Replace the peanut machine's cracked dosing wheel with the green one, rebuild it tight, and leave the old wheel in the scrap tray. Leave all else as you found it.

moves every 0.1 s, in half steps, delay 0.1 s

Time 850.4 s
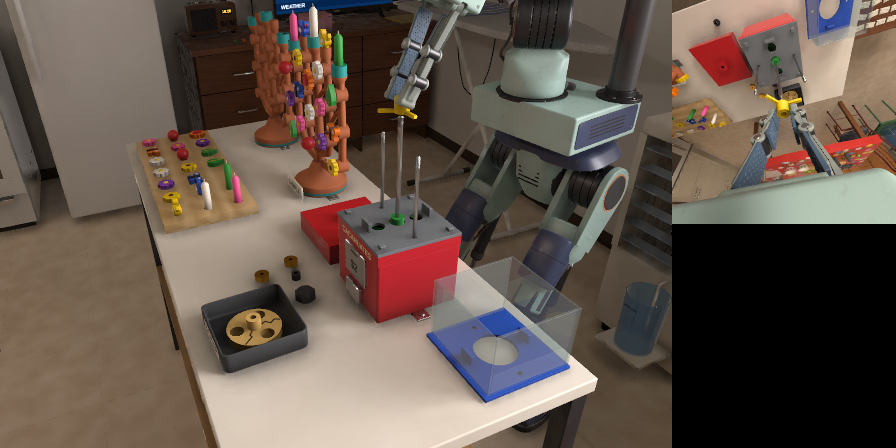C531 R523560441460590482541500409020e595471526

R498510500
R500510500
R500510500
R500510500
R500510500
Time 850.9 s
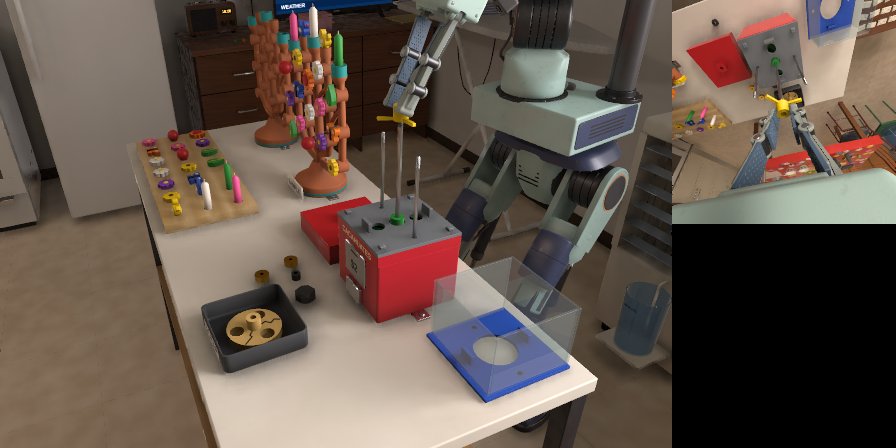C531 R523563441460590482541500409020e595471525

R500510500
R500510500
R500512500
R500512500
R500510500
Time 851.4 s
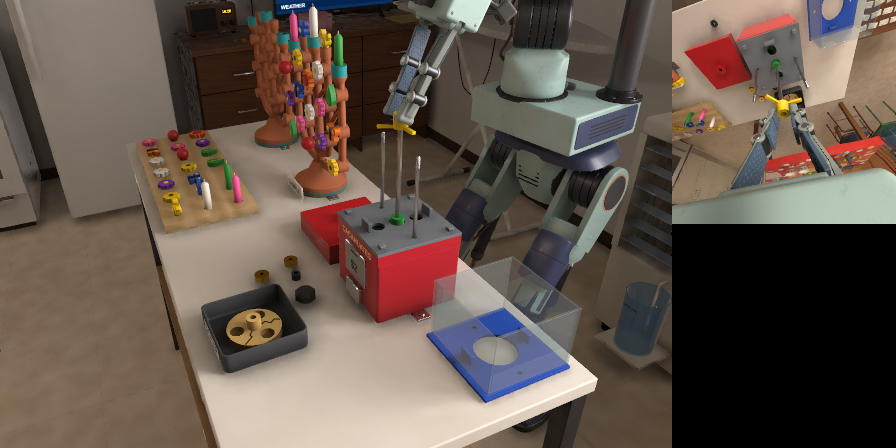C531 R523566441460590482541500409020e595471524

R500510500
R500508500
hold
hold
hold
R500512500
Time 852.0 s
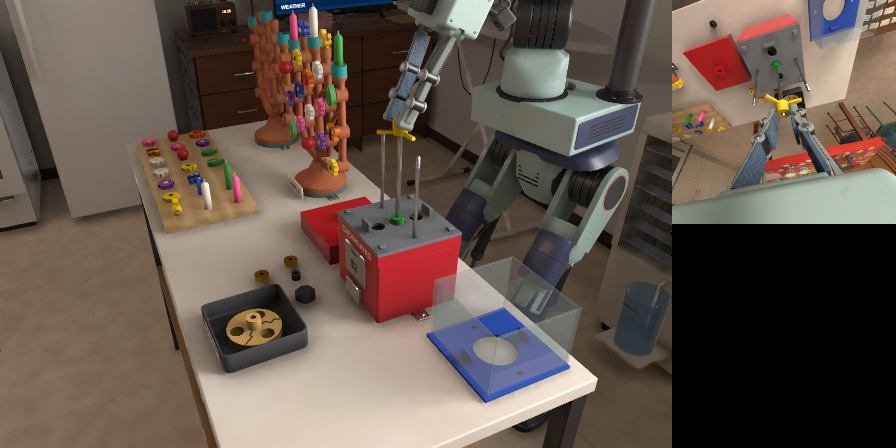C531 R523567441460590482541500409020e595472524

R500528500
R500548500
R500560500
R500572500
R500578498
